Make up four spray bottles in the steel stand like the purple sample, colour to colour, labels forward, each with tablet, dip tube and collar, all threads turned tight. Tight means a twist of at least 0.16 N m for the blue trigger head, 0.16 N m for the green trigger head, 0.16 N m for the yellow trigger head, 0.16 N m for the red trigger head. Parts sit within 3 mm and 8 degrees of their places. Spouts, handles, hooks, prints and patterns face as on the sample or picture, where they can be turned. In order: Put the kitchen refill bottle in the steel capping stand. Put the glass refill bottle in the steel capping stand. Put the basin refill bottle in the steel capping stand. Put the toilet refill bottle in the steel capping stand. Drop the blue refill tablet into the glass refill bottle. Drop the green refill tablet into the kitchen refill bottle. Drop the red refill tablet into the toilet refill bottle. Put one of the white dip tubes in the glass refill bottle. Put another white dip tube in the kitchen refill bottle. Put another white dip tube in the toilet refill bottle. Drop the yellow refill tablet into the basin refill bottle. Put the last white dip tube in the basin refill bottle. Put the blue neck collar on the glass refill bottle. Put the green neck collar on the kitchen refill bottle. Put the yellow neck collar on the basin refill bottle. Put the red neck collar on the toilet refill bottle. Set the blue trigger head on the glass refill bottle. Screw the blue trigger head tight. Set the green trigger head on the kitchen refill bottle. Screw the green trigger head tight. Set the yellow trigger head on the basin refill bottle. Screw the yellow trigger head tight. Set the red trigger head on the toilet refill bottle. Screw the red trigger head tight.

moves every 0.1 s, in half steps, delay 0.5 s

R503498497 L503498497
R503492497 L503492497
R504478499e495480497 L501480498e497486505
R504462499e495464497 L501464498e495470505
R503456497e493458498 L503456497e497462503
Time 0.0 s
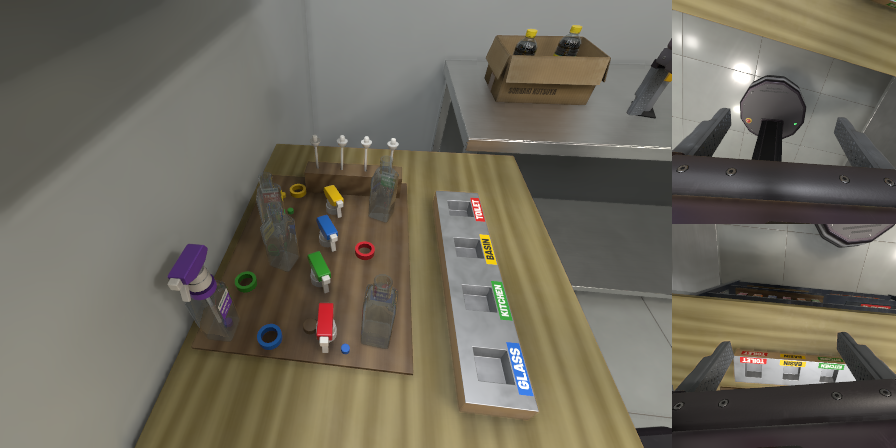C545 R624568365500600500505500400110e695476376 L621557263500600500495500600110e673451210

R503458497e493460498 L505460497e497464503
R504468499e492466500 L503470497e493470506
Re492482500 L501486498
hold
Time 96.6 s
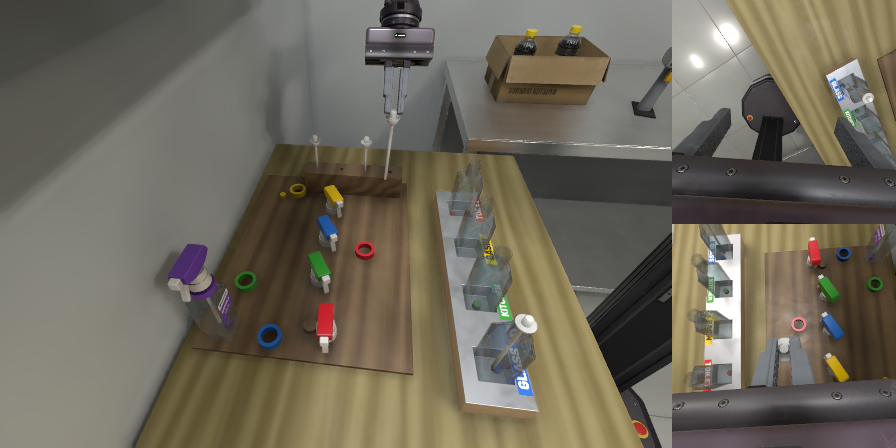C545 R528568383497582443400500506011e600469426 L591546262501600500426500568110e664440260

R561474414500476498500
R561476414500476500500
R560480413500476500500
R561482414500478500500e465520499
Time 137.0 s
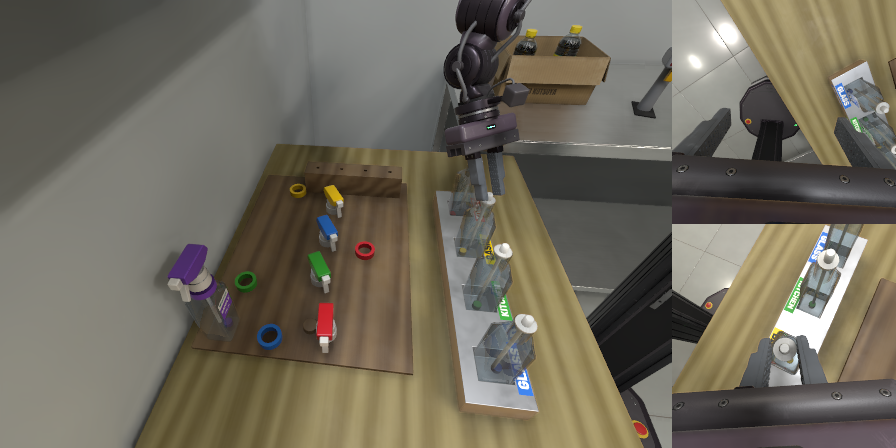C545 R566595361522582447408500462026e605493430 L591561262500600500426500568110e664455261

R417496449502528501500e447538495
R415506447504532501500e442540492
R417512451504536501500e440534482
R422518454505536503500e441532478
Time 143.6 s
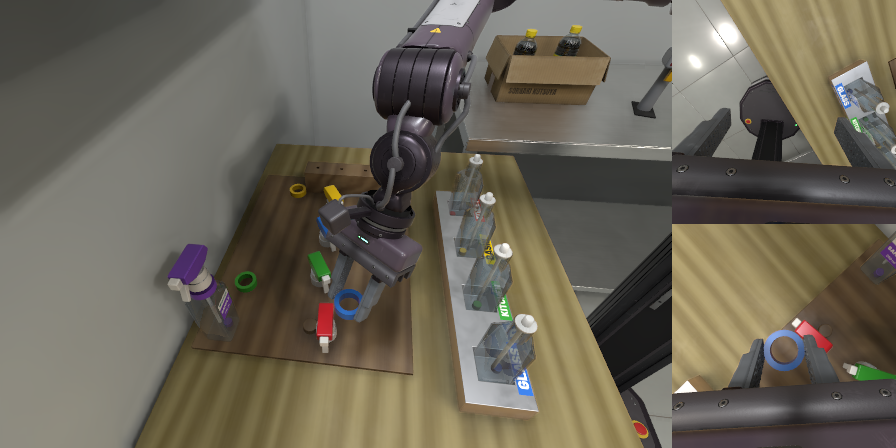C545 R507600311469590470429500571040e557518400 L591561262501600500426500568110e664455261

R602474478500492498500
R600484481500492498500
R593496483e481502466
R567512487502498500500
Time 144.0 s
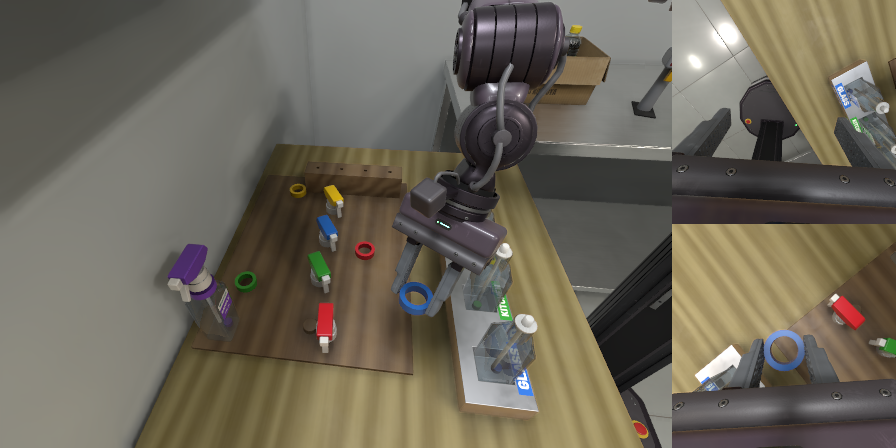C545 R528591307472590468425500566040e559517402 L591561262500600500426500568110e664455261

R537524493
R520530497
R506526499
R502514501
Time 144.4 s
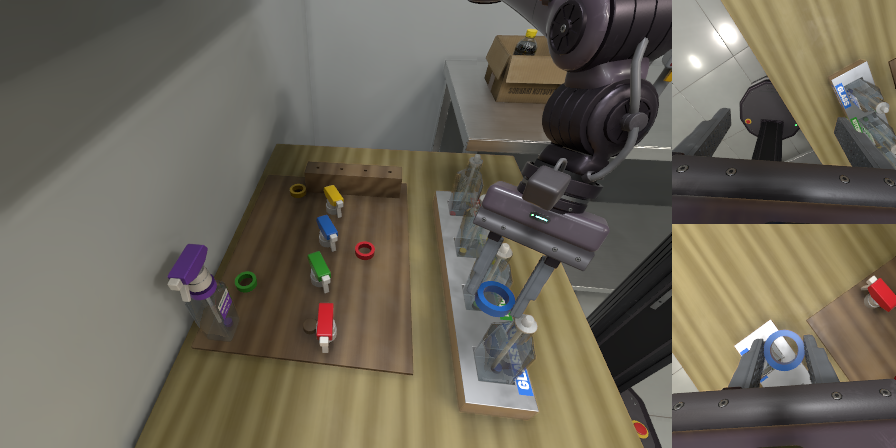C545 R550587303474590466421500562040e556517397 L591561262500600500426500568110e664455261

hold
hold
hold
hold
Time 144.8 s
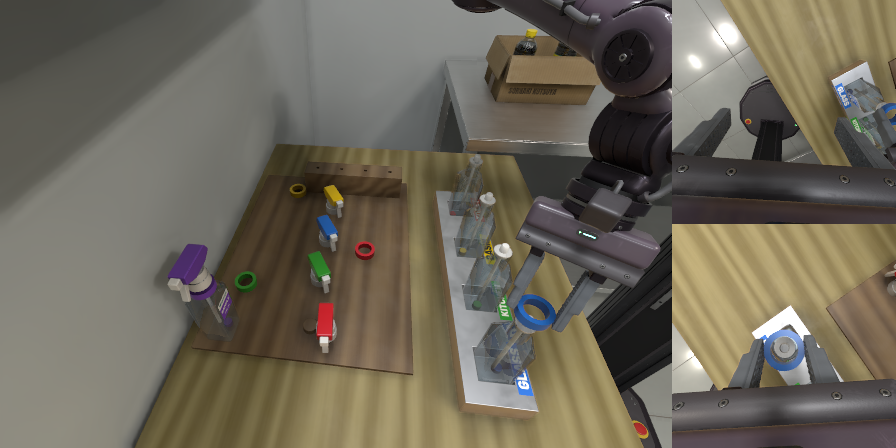C545 R557592301474591467421500561040e554519394 L591561262500600500426500568110e664455261

R502500500
R502500500
R502500500
R502502500
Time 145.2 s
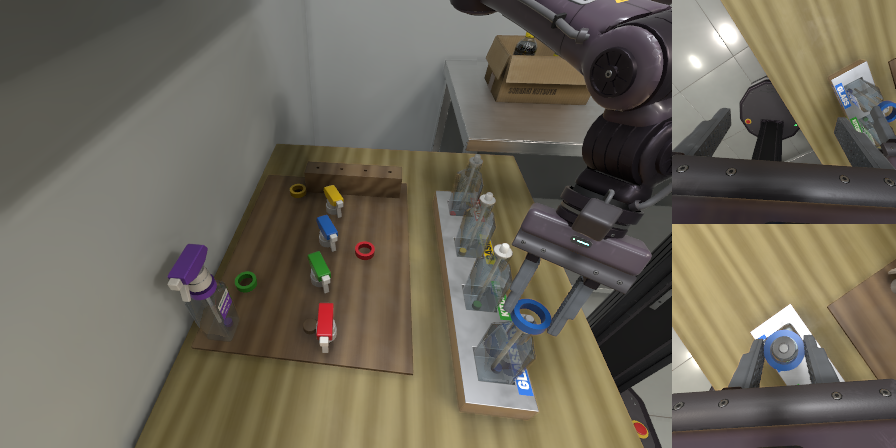C545 R557594301475591467421500561040e554519394 L591561262500600500426500568110e664455261

R504506499
R504506499
R504506499
R502512501
